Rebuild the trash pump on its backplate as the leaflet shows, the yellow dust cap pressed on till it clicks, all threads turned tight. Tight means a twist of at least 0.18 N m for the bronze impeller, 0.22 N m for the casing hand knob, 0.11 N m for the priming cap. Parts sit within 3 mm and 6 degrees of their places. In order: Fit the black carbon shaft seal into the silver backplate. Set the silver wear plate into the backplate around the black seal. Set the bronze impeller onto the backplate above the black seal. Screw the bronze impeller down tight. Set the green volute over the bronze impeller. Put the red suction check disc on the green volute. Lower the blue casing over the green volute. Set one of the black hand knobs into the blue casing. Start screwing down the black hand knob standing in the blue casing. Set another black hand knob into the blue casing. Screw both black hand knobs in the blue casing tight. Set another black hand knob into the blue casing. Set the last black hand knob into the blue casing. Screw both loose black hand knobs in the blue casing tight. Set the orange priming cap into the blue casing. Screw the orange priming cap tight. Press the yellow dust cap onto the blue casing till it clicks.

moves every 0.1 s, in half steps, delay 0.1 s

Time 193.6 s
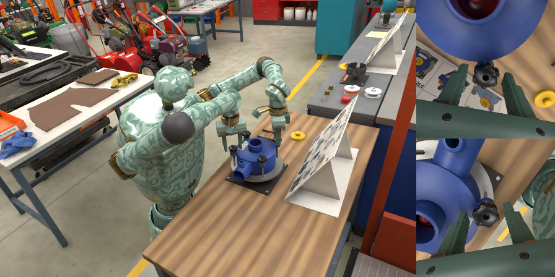C535 R503676486500600500401500483048e465608425 L548679494500600501506499600048e545628567

R511480436500496487500 L520484532491446487500
R519496407498494477500 L526502542487426482500
R525508387498492468500 L528510547483414480503
R526514381495490464500 L528514547480410481500
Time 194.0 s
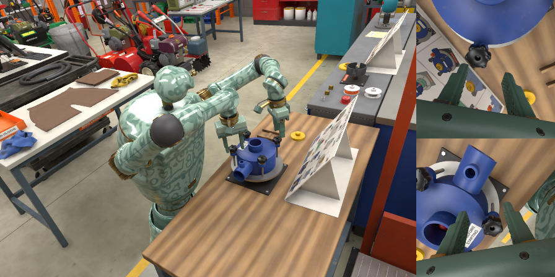C535 R507673471513599500403513480048e455608411 L553676501512599495465509593048e543631578

R526516381492490462500e430510421 L526516542478410485504
R527518382487490462500e430512430 L524516541477410488500
R526518381484490465497e433516438 L524516541474410489500
R524520380481490471497 L522516540473410491500
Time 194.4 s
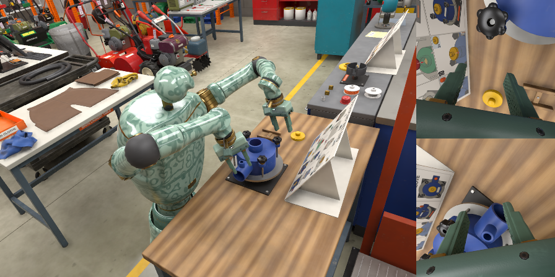C535 R512677446539592496411536471048e441611395 L559680510527596492418527550054e540638588

R522520379478490476500 L521516539470410494503
R522522379478492482500 L521516539469412496500
R520522378476492490500 L522516540469412496500
R520524378475494496500e475520479 L522516540466412497500
